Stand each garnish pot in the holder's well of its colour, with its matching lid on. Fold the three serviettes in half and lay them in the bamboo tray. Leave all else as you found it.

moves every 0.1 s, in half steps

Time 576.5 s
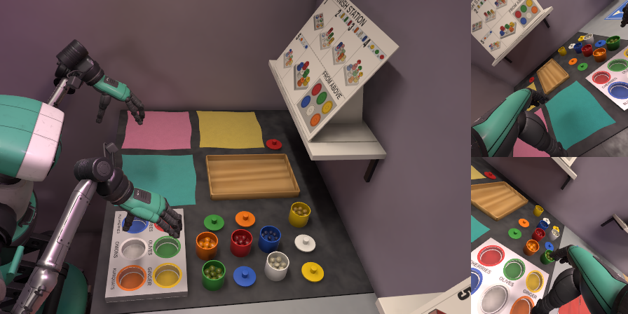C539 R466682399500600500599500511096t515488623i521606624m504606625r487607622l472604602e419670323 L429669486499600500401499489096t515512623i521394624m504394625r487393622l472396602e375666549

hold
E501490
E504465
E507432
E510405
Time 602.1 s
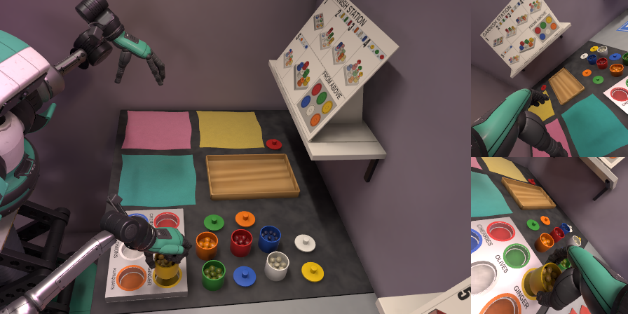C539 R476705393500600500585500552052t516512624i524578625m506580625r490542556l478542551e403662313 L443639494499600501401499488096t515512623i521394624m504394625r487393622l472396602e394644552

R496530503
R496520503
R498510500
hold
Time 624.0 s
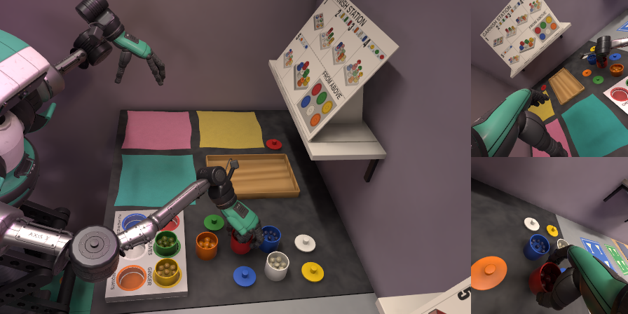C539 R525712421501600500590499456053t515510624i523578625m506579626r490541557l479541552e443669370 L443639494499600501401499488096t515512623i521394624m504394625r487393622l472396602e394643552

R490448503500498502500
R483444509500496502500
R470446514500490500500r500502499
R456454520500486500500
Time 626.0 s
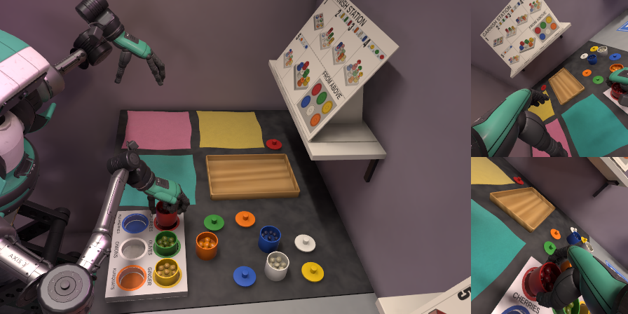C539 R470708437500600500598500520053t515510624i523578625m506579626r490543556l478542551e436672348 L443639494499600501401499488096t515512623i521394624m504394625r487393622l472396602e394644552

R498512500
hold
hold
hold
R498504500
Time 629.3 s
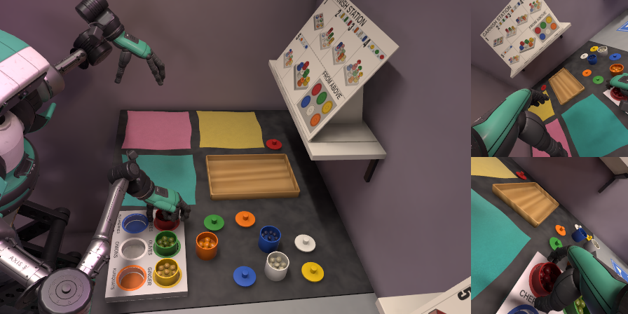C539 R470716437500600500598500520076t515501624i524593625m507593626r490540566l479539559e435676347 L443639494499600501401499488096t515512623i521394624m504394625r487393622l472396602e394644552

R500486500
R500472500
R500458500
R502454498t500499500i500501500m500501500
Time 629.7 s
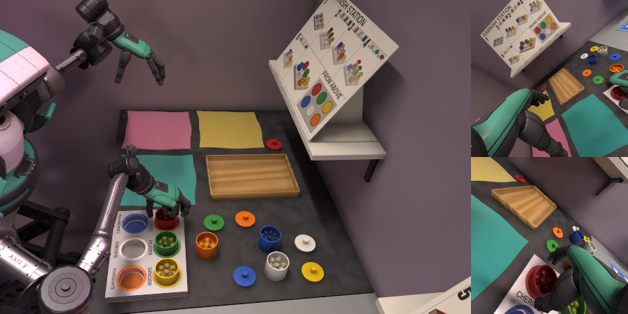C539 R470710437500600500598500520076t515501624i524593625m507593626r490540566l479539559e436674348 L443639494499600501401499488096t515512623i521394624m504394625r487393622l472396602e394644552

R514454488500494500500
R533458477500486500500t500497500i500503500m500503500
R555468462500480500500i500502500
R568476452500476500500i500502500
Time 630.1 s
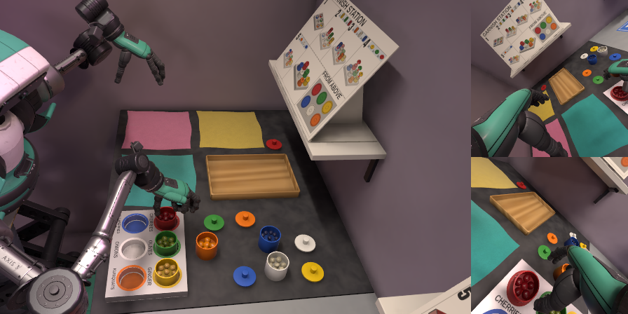C539 R478702432500600500595500530081t515498624i524595626m507595626r490540566l479539559e434669344 L443639494499600500401499488096t515512623i521394624m504394625r487393622l472396602e394643552

R568488452500476500500t500499500
R558496457500478498500
R553504462502482498500
R551508464502484500500
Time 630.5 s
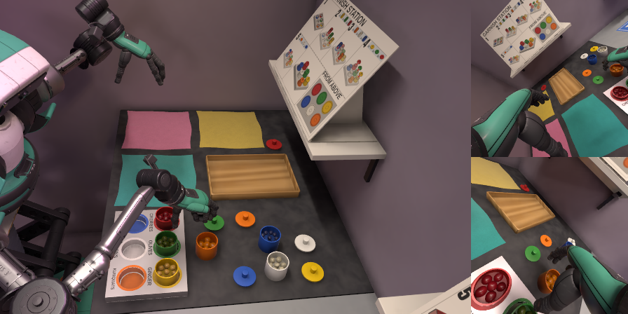C539 R491702423500600500589500545083t515498624i524596626m507596626r490540566l479539559e431668337 L443639494499600500401499488096t515512623i521394624m504394625r487393622l472396602e394644552

R549514465500486500500
R546518467500488500500
R535518475500492500500
R522516483500494498500
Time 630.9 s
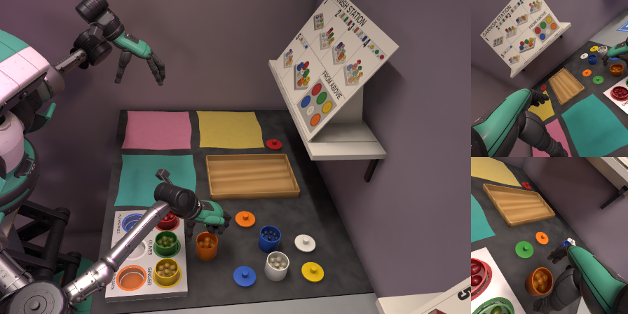C539 R499705417499600500586501552083t515498624i524596626m507596626r490540566l479539559e430669336 L443639494499600501401499488096t515512623i521394624m504394625r487393622l472396602e394644552

R509508491
hold
R500500500
hold
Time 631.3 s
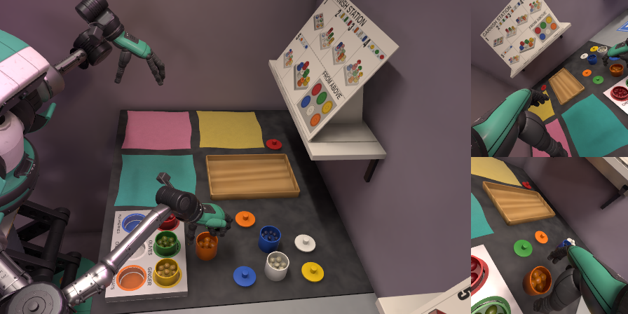C539 R500706417500600500585500552083t515498624i524596626m507596626r490540566l479539559e429669336 L443639494499600501401499488096t515512623i521394624m504394625r487393622l472396602e394643552

hold
hold
R498508502
R499520504t500501500
R497530505i500499500
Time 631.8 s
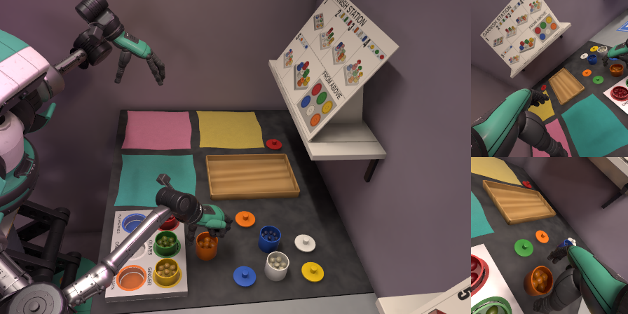C539 R500708417500600500585500552083t515498624i524596626m507596626r490540566l479539559e429670336 L443639494499600501401499488096t515512623i521394624m504394625r487393622l472396602e394643552

R498532502502500502500t500502500i500498500m500498500
R498532500t500504500
R500528500500500500500t500501500
R500518500t500504500i500498500
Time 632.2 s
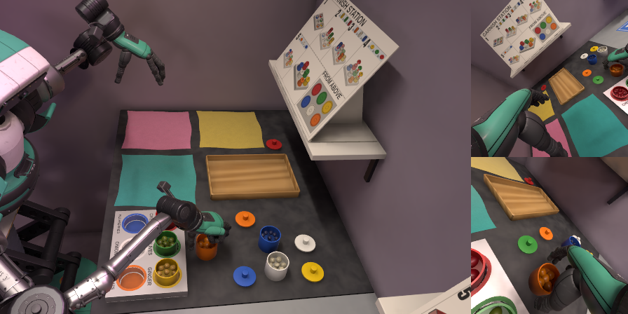C539 R500715417500600500585500552077t515501624i524594626m507594626r490540566l479539559e429672336 L443639494499600501401499488096t515512623i521394624m504394625r487393622l472396602e394644552

R498510500t500499500i500499500
R498506500
hold
hold
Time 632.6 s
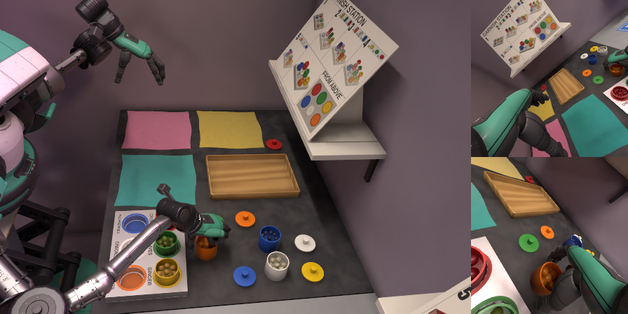C539 R500716417500600500585500552078t515500624i523593625m507594626r490540566l479539559e429673336 L443639494499600501401499488096t515512623i521394624m504394625r487393622l472396602e394644552

hold
Rt500505500i500496500m500495500
hold
Rt500505500i500496500m500495500
Rt500505500i500496500m500495500
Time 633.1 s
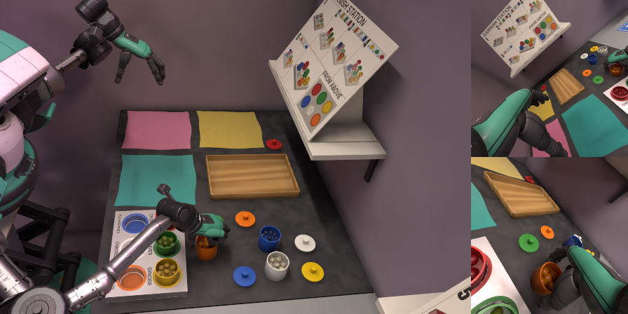C539 R500716417500600500585500552068t515505624i523589625m506588626r490540566l479539559e429673336 L443639494499600501401499488096t515512623i521394624m504394625r487393622l472396602e394644552

Rt500505500i500495500m500495500
Rm500495500
Rt500504500i500495500m500495500
Rt500504500i500495500m500495500
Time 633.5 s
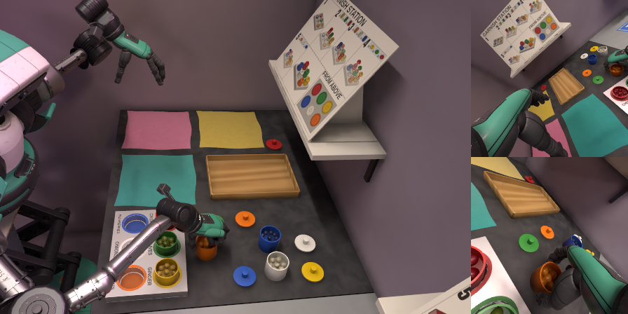C539 R500716417500600500585500552057t515510624i523583625m506583626r490540566l479539559e429673336 L443639494499600501401499488096t515512623i521394624m504394625r487393622l472396602e394644552

Rt500504500i500495500m500499500
Rt500499500i500495500
Rt500499500i501500500m500499499
Rt500506500i500498500m500496499r500500499
Rt501513499i499496500m500493499r500500497l500500498
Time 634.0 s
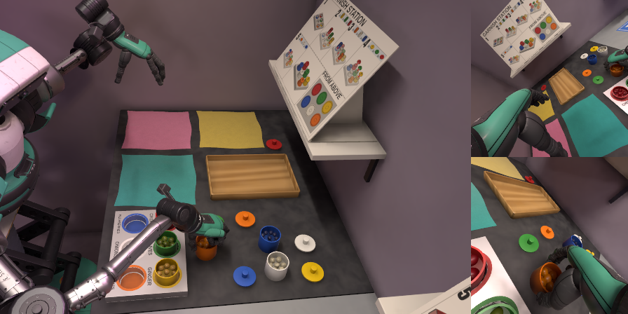C539 R500716417500600500585500552054t515511624i524580626m506582625r490540566l479539559e429673336 L443639494499600501401499488096t515512623i521394624m504394625r487393622l472396602e394644552

Rt501516498i499493499m500492498
Rr500500497l501500497
Rt500515498i500492499m500491498r500500497
Rl501501497
Rr500500497
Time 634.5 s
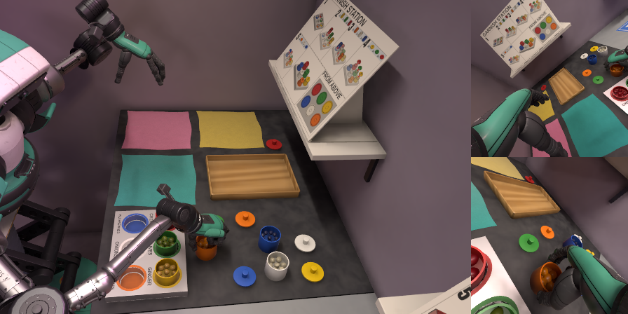C539 R500716417500600500585500552052t515512624i524579625m507581625r490540561l479539556e429673336 L443639494499600501401499488096t515512623i521394624m504394625r487393622l472396602e394644552

Rl500500498
R500494500r500501497l500500498
R500484500
R500472500
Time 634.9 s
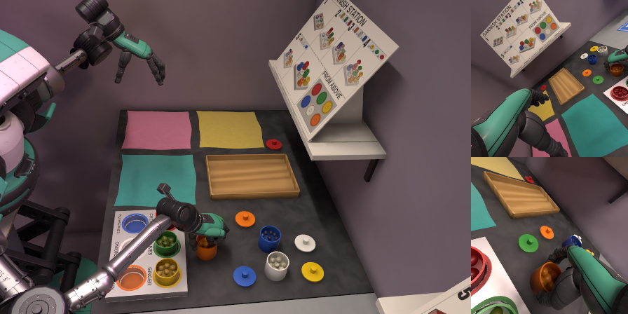C539 R500715417500600500585500552052t515512624i524579625m507581625r490541558l479540553e429673336 L443639494499600501401499488096t515512623i521394624m504394625r487393622l472396602e394644552

R500462500r499501498l500501498
R496450499
R489438494
R480440487500498500500r500502499l500501499
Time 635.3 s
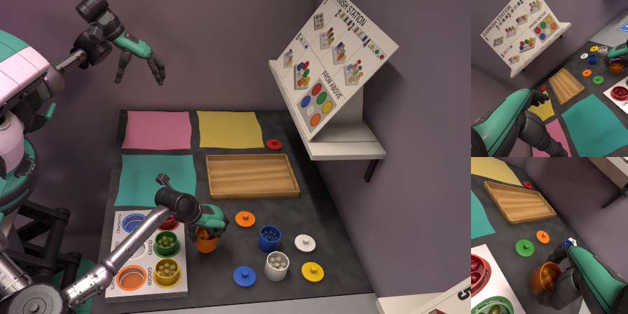C539 R499706417500600500585500552052t515512624i524579625m507581625r490542556l478541551e429669335 L443639494499600500401499488096t515512623i521394624m504394625r487393622l472396602e394644552

R471448482500496500500
R460466473500496500500
R447482467500496500500
R431494459500496502500
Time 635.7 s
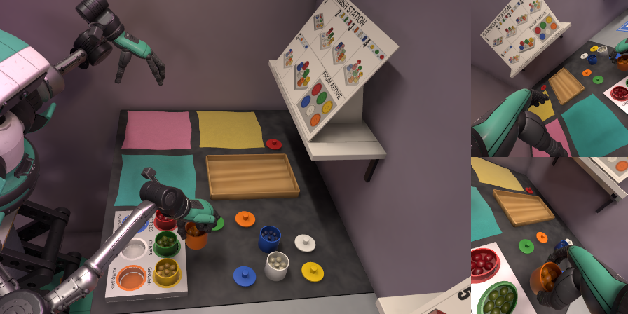C539 R491698412501600500584499555052t515512624i524579625m507581625r490543556l478542551e424666329 L443639494499600500401499488096t515512623i521394624m504394625r487393622l472396602e394644552

R418498453500494502500
R409500446
R405500445500494500500
R408500449
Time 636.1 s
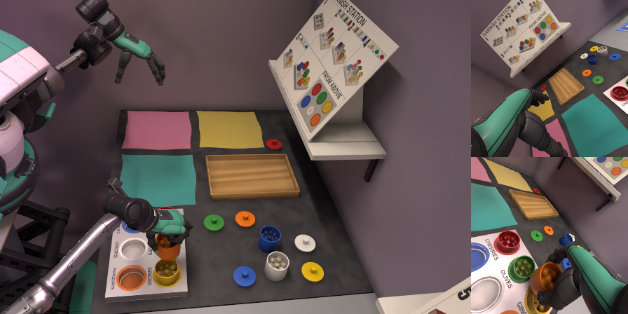C539 R473698401501600501582499558052t515512624i524579625m507581625r490543556l478542551e407663316 L443639494499600500401499488096t515512623i521394624m504394625r487393622l472396602e394644552

R415498454498496502500
R428500460499496504500
R445502470
R463512479500498502500
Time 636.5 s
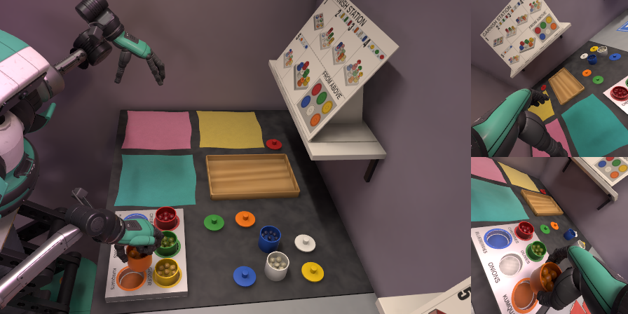C539 R458698393500600500580500559052t515512624i524579625m507581625r490543556l478542551e390656308 L443639494499600500401499488096t515512623i521394624m504394625r487393622l472396602e394644552

R474528486
R482538490
R489542495
R493534497
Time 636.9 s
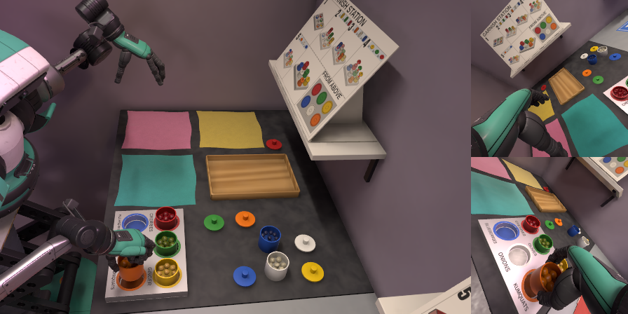C539 R454705390500600500580500560052t515512624i524579625m507581625r490543556l478542551e384654307 L443639494499600500401499488096t515512623i521394624m504394625r487393622l472396602e394644552

R498524498
R500512500
Rt502515499m499491499
hold
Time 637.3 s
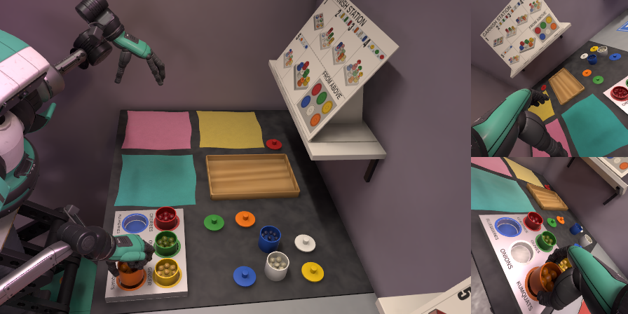C539 R454709390499600500580500560052t515512624i524579625m507581625r490543556l478542551e384654307 L443639494499600501401499488096t515512623i521394624m504394625r487393622l472396602e394643552

hold
R498504500
R498510500
R498512500
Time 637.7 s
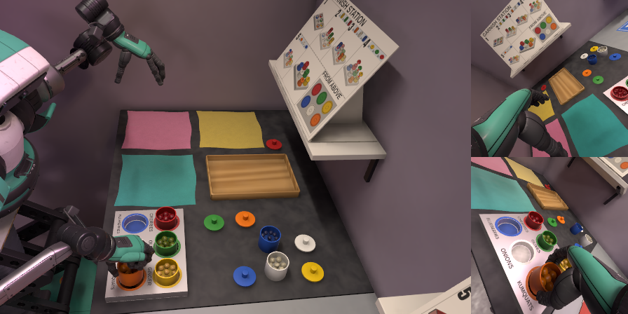C539 R453710390500600500580500560052t516512625i524579625m506580625r490543556l478542551e384654307 L443639494499600501401499488096t515512623i521394624m504394625r487393622l472396602e394643552

R500514500t500516498
R500516500
R498516500
R498516500
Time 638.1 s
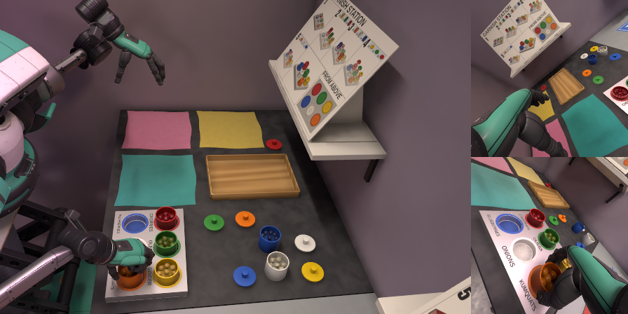C539 R453713390499600500580500560052t516512625i524579625m506581625r490543556l478542551e385655307 L443639494499600501401499488096t515512623i521394624m504394625r487393622l472396602e394644552

R498516500
R500510500
Rt499515498
hold
